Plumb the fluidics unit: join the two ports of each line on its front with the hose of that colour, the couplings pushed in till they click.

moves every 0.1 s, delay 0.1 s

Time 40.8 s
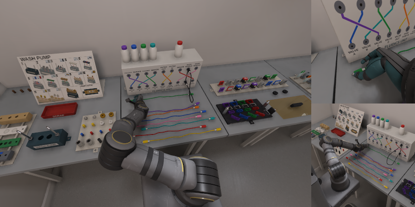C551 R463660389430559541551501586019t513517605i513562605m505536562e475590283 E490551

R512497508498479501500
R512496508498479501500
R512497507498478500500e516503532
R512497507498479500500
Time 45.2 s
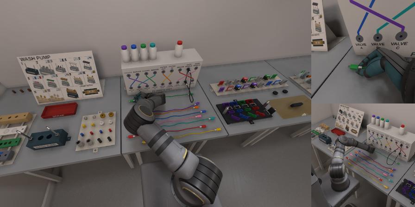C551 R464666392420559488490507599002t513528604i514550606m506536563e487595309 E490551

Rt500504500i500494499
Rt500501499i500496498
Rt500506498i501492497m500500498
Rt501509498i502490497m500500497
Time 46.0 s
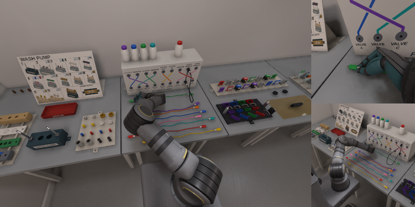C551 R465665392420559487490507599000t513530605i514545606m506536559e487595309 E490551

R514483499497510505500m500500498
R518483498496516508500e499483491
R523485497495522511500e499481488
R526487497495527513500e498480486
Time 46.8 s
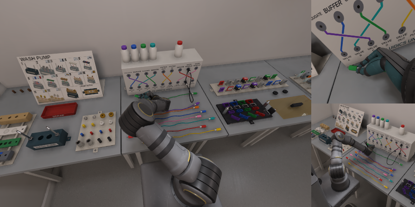C551 R477655391411541521530518594000t512529605i515544606m506536556e487583302 E490551

R530491495495533508500e497481476
R531491495494533507500e497483475
R531492495493533505500
R531492496491532503500t501509497i500492497
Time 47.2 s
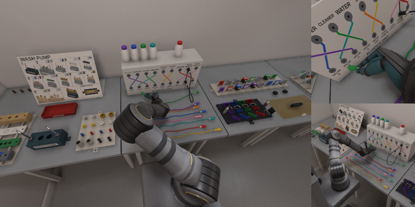C551 R487652391422534552561528574000t512529605i515544606m506536556e486576294 E490551

R529493499488532502500t501510497i501492497
R525494503485531502500t501511497i501491497m500501499
R517496508482529503500t502513497i502491497
R510498513481527503500m500501498
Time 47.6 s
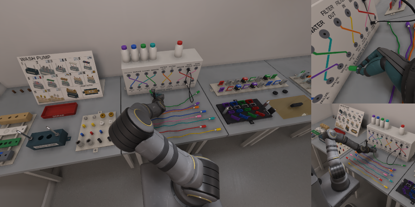C551 R498649391445540573583537542000t512528605i514542605m506537556e486571288 E490551

R504500517482524504500
R499501518484520504500t502510497i500493497
R498501516488514504500i500494498m500499501
R498500513492509503500m500499502
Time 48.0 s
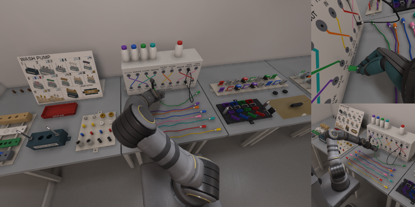C551 R501650396465554576588547507000t511529606i515542605m506538554e488571291 E490551

R499500509i501494498
R500500506
hold
hold
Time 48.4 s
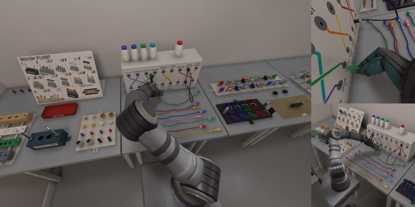C551 R500650399470559575587549497000t511529605i515543606m506537556e489573295 E490551

hold
hold
hold
R503499501
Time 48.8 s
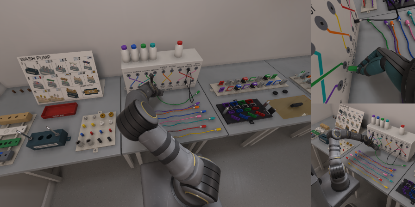C551 R500650399469559575587549497000t511529605i515543606m506537556e489573295 E490551

R505499501
R507500502
R507500502
R505500503
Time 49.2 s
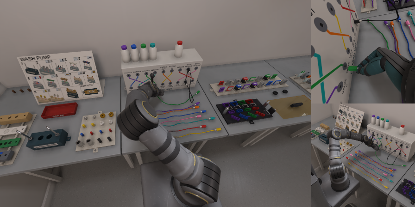C551 R501650400469559575587549497000t511529605i515543606m506537556e490572296 E490551

R503500504500501500500
R501500505
R500500506
R500499506
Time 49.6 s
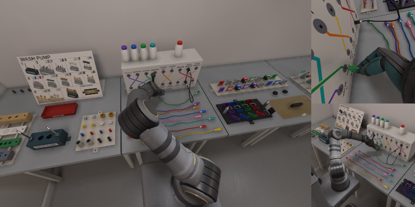C551 R502650401470559575587549497000t511529605i515543606m506537556e490573297 E490551

R500499505
hold
hold
hold
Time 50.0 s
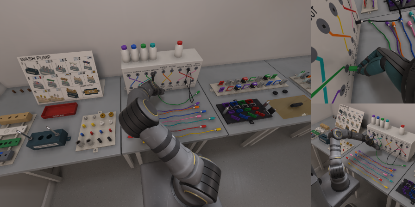C551 R502650402470559575587549496000t511530605i515543606m506537556e490573298 E490551

Rt503510498i501491497
Rt503511497
R500500503t503512497i501490496m500500499
R498499505
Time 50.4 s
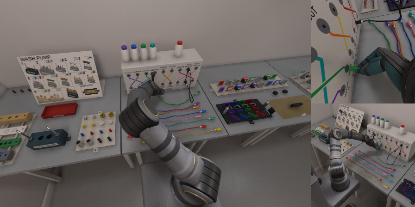C551 R502650402470559575587549496000t510530605i515543606m506537556e490573298 E490551

R497499506t502508498m500501499
R497499506m500501499
R498499506t503508497
R499499505i500494498m500500499
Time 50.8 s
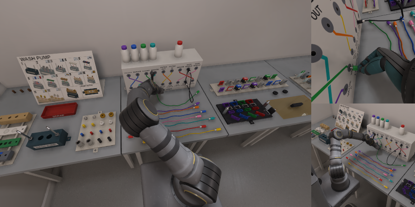C551 R501650404470559575587549496000t510534605i515540605m506537555e490574299 E490551

R499499504
hold
Rt503505499i501496499
R501500501t503504499i501498499m500500502
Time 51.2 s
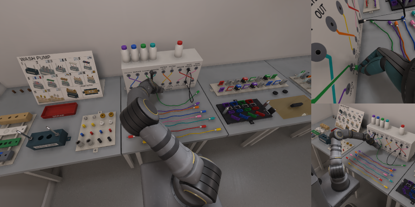C551 R500650405470559575587549496000t510534604i514541605m506537554e490575300 E490551

Rt502503499i500499499m500499503
Rt502503499i500501500m500499504
Rt502503499m500500504
Rm500500503
Rm500500503
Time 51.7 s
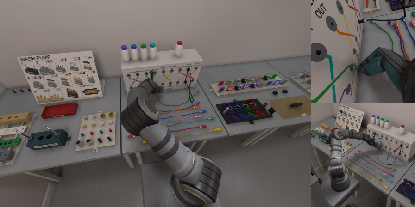C551 R500650406470559575587549496000t511532605i515540605m506536558e490575300 E490551

hold
hold
hold
hold
hold
hold
Ri500502500
hold
Rt501503499
Ri500502500
hold
hold
hold
Rm500500499
hold
hold
hold
hold
hold
hold
Ri500502500
hold
hold
hold
Ri500502500
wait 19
R501498500i501502500
R502497500t501500499i500504501
R503497499t501494500i500511502m500500501
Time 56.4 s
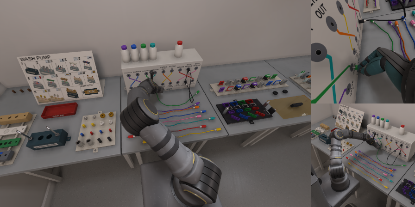C551 R500649406470559575587549496000t511532604i516540605m506536560e490575300 E490551

R504498498t501489500i499517502m500500502
R504500496t501489500i498516501
R504501495t501493500
R503502494i498505498
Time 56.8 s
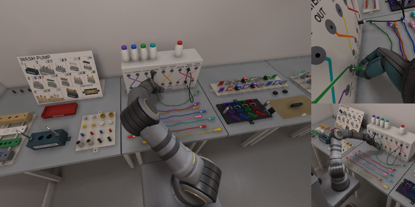C551 R501649405470558575587549497010t512523604i515554607m506536562e490574299 E490551

R502503494t501500500
R502502496
hold
Rt500501500
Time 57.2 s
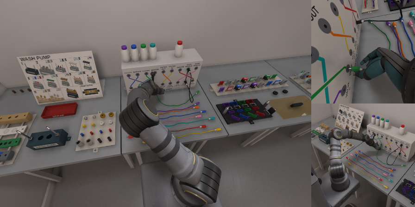C551 R502650403470559575587549497013t512521604i513557606m506536562e490574298 E490551

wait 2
R501501500502499500500
R501502500505498500500
R502505499510497500500
R503507499514496500500
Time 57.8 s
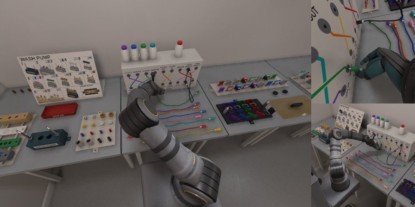C551 R502650403469557576587549498012t512522604i513557606m506536562e490574298 E490551

R503508498518495501500
R504508498519495502500
R504508498519494503500
R503508499518494503500
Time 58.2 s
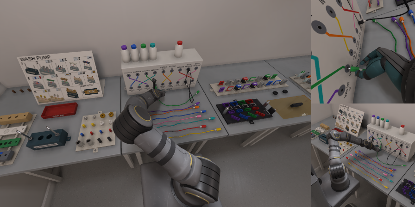C551 R503652403465541584586549512012t512522604i513557606m506536562e485578295 E490551

R502508500517495504500
R500508501515496504500e492520503
R499507503512497504500e494519505
R498506504509497503500
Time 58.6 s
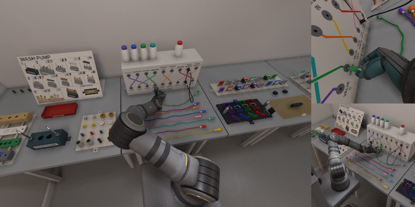C551 R503654403458522588583548528012t512522604i513557606m506536562e481586294 E490551

R497505503506498502500
R498504502504498502500
R499502501503499501500
hold
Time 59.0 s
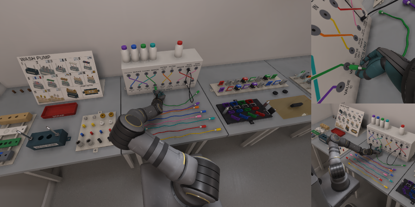C551 R502656404455513588581548534012t512522604i513557606m506536562e479590296 E490551

hold
hold
R500500501t500502500i499497500
Rt500504500i500495500
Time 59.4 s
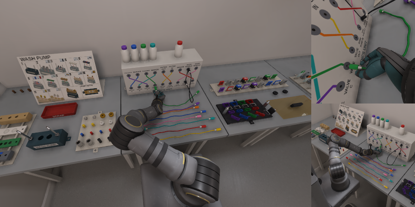C551 R502656404454511588580548535012t512522604i513557606m506536562e479591296 E490551

Ri500494500
Rt500504500i501494500
Rt500503500i501494500
Rt500503500i501494500
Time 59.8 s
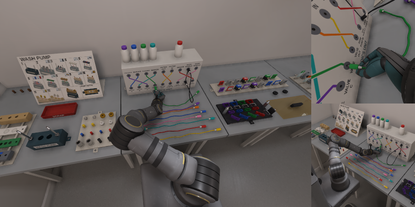C551 R501656404454511588580548535004t513526604i513551606m506536562e479592296 E490551

Rt500503500i500494499
Rt500504500i500499499
Rt501502499i501495498
Rt501504498i501494498m500500498
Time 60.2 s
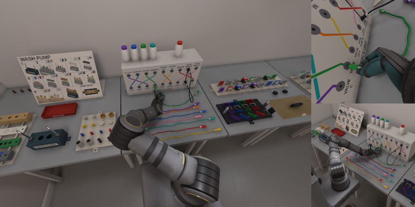C551 R501656404454511588580548535000t512529605i513547606m506536562e479592296 E490551

Rt501503499m500500497
R501500501499500500500
R501498500496501500500i501496499m500500497
R500496499492502499500
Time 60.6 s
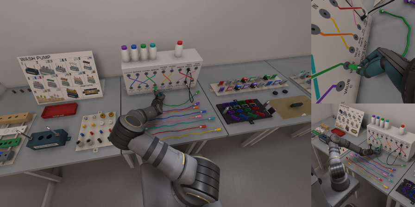C551 R502656404454512588580548535000t512528604i514545605m506536559e479592296 E490551

R500494498488503498500
R500492498485504498500
R500490499483505497500
R500489499481505497500
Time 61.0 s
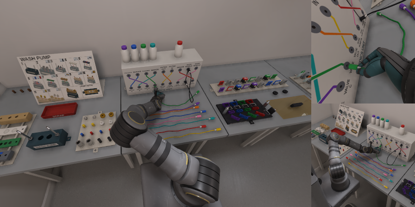C551 R501655403458525587583551525000t513529604i514545605m506536558e481585295 E490551

R499489500480505497500t500504499i500495499m500500499
R499489500481505497500t501505498
R499490501483505497500t501506499i501493498m500501498
R499491501485505497500t502507498i502492497
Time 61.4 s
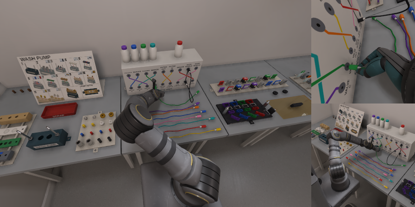C551 R501652402465546582586551508000t512529604i514545606m506537557e486577295 E490551

R500493502488504498500t501506499m500501498
R500495502491503499500t501507498i501492497
hold
hold
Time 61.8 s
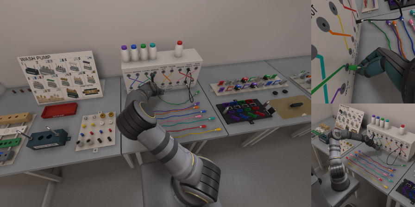C551 R501650402470558576587549497000t512529604i514544606m506538555e488575297 E490551

R500500501499500500500
Rt501505499i501494498
Rt501504499i501495498m500499501
hold
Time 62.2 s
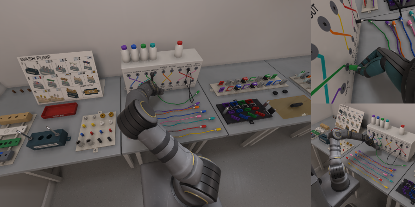C551 R501650402470559575587549496000t512529604i514545606m506538555e489575297 E490551

R500500505m500499502
R499500508
R499500510
R498500509
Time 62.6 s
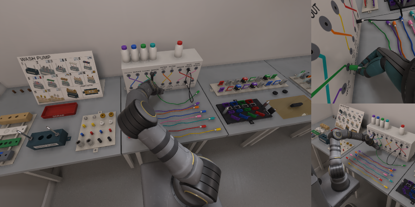C551 R501650404470559575587549496000t511529604i514545605m506537557e489575298 E490551

R498500509i501493498
R498500510t503505499
R498500509i501491498m500501499
Rt503505499
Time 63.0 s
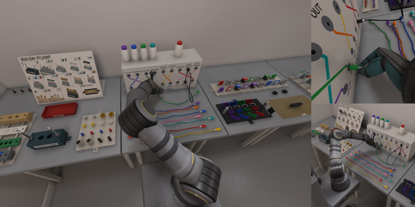C551 R501650405470559575587549496000t510531604i513546606m506537557e489576300 E490551

R497500508i502489497m500501498
Rt504505499
hold
hold
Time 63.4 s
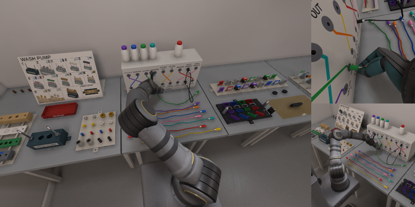C551 R500650405470559575587549496000t510531604i513546606m506538555e489576300 E490551

hold
hold
R498500507
R498499508
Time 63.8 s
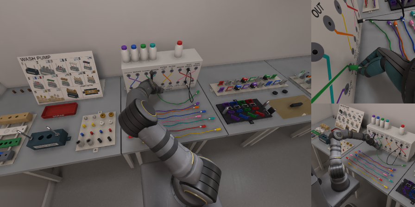C551 R500650405470559575587549496000t510531604i514546606m506538555e489576300 E490551

R497499511
R495499513
R494499515
R494499516
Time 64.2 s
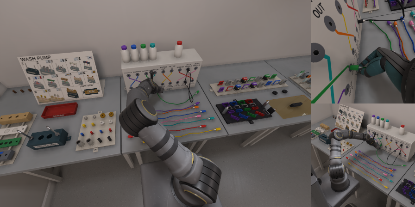C551 R500650406471560575587549495000t509532604i513547606m506538555e489577301 E490551

R495499513
R497501509
R499502503t505505499i502486496m500500499
R501503497
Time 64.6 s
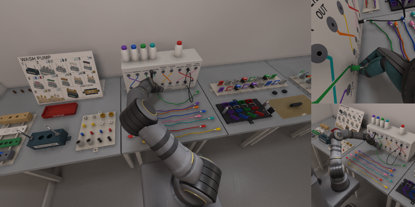C551 R500650407470559575587549495000t506533603i513550607m506538555e489577301 E490551

R501503496
hold
hold
hold
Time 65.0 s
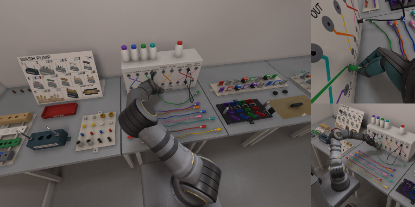C551 R501650405470559575587549496000t510530604i514545606m506538554e489576299 E490551

R500498499t503507498
R501496497t503504499i501495498m500499502
R503491494500499500500t503498500i500504500m500499506
R506486490499498499500t502493500i499510499m500499507
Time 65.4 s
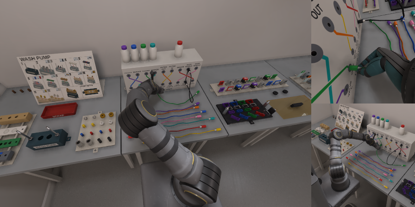C551 R501650404470559575587549496000t511530604i514545606m506537555e489575298 E490551

R509481488498495498500t502493500i499512499m500500506
R513480489496492496500t500494500
R517479492495487494500i499505499
R519479494493484493500t500499500i500501500
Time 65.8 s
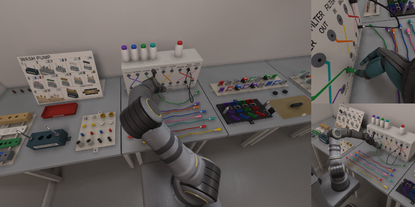C551 R504644400467562571589546501010t513523604i513555605m506537562e492570295 E490551

R520479496492482492500
R520479496492481491500
R520479496493481490500
R521479496493481489500
